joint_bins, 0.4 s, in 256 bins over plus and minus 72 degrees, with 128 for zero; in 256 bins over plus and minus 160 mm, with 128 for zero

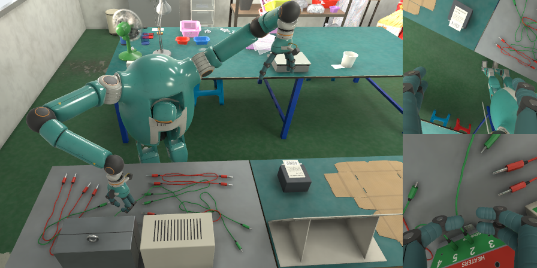R joints 90 81 -95 112 85 -65 12, 435 -333 85, 7 -7 -100, 76 65 1, 16, tips 0 -17 129, 12 16 131, -12 16 130. L joints 155 84 -112 79 -57 116 -66, 397 382 522, 0 0 -100, 0 -100 0, 126, tips 0 75 145, 12 -74 147, -12 -74 147. Torso joints 470. Base. Camera 1158 -351 1052, -67 35 -65, 45 89 2

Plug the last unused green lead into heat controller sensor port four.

130 108 129 136 125 117 219 32 128 128 128 128 128 128 128 128 128 127 128 128 128 128 127 128 255 128 128 128 128 128 128 128 128 128 129 128 128 128
